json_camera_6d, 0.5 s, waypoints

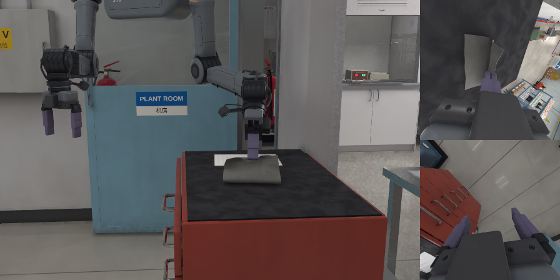R -437 -24 1283, 1 98 20, -91 -8 41, 94. L 116 45 1169, -7 89 -45, -9 -46 -88, 2. Camera 1271, -1 -98 -20
{"right": {"position": [-0.437, -0.024, 1.283], "rotation": [-0.413, 0.185, -0.891, -0.911, -0.078, 0.406], "gripper": 0.094}, "left": {"position": [0.116, 0.045, 1.169], "rotation": [0.994, 0.019, -0.112, -0.091, -0.458, -0.884], "gripper": 0.002}}

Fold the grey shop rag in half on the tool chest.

{"right": {"position": [-0.437, -0.024, 1.283], "rotation": [-0.415, 0.185, -0.891, -0.910, -0.079, 0.407], "gripper": 0.094}, "left": {"position": [0.121, 0.081, 1.185], "rotation": [0.993, 0.017, -0.113, -0.091, -0.474, -0.876], "gripper": 0.000}}
